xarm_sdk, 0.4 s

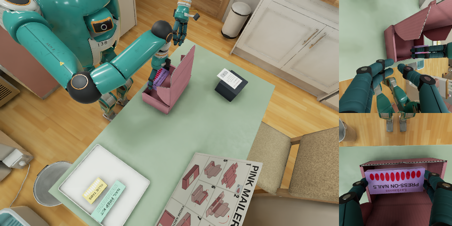R 444 -19 114, 0 0 -100, -3 100 0, 115, tips 0 -67 146, 12 65 147, -12 65 147. L 418 177 165, 24 -57 -78, -13 -82 56, 8, tips 0 13 146, 12 -12 146, -12 -12 146. Base. Camera 684 -423 717, -15 41 -90, 84 53 10
right.set_servo_cartesian([444.0, -19.3, 114.5, -179.8, -0.2, -178.4])
right.set_gripper_position(776)
right.move_thumb(0.0, -66.9, 146.2)
right.move_index(11.5, 65.1, 147.4)
right.move_middle(-11.5, 65.5, 147.1)
left.set_servo_cartesian([418.2, 177.2, 164.7, 144.6, -15.6, 1.9])
left.set_gripper_position(52)
left.move_thumb(0.0, 13.0, 145.8)
left.move_index(11.5, -11.8, 146.3)
left.move_middle(-11.5, -11.8, 146.5)
base.move(0.0, 0.0, 0.0)

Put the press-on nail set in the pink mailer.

right.set_servo_cartesian([477.1, 1.2, 67.0, -180.1, 0.1, -178.4])
right.set_gripper_position(676)
right.move_thumb(0.0, -53.4, 148.7)
right.move_index(11.5, 55.0, 149.3)
right.move_middle(-11.5, 54.3, 149.2)
left.set_servo_cartesian([418.2, 177.0, 164.7, 144.5, -15.6, 1.9])
left.set_gripper_position(54)
left.move_thumb(0.0, 13.2, 145.4)
left.move_index(11.5, -12.3, 146.3)
left.move_middle(-11.5, -12.2, 147.0)
base.move(0.2, 0.0, 0.0)
